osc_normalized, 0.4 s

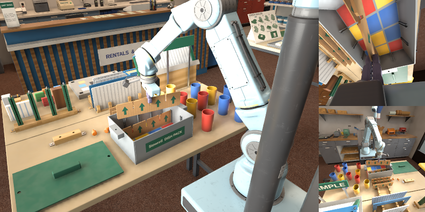R 537 120 192, 5 0 -100, -99 15 -5, 2. Base. Camera -241 535 661, 75 -44 -50, -53 -85 -3

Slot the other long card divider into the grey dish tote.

[-0.236, 0.000, -0.011, -0.002, 0.065, -0.033, 1.00, 0.000, 0.000, 0.000]
